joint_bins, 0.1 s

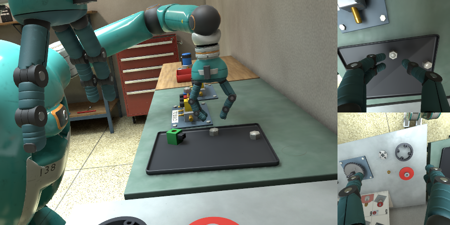R joints 17 134 29 101 -47 94 122, 408 -328 238, 0 0 -100, 0 100 0, 126, tips 0 -75 146, 12 74 147, -12 74 147. L joints 123 62 -85 98 -76 86 56, 524 143 63, 0 0 -100, 100 -9 0, 33, tips 0 26 145, 12 -25 146, -12 -24 146. Torso joints 386. Base. Camera 574 -616 317, -20 93 -30, 98 17 -13

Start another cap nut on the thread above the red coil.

128 128 128 128 128 128 128 255 128 128 128 128 128 128 128 128 128 126 128 127 130 126 125 129 67 128 128 128 128 128 128 128 128 128 128 128 128 128
